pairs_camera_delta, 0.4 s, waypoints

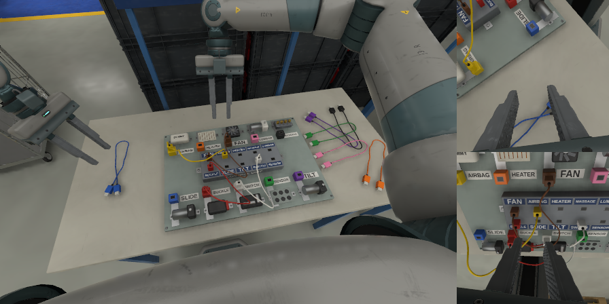R -22 -120 584, 1 87 49, 100 -2 1, 33. L -376 4 534, 36 60 72, -30 80 -52, 45. Base. Head -11 57. Camera 645, 0 -54 -84

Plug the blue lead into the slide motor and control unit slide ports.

R: position x=+0 y=+0 z=+0 rotation rx=+0.0 ry=+0.0 rz=+0.0 | L: position x=-21 y=+33 z=+24 rotation rx=-4.6 ry=+17.8 rz=+11.7 | base forward=+0 left=+0 turn_left=+0.0
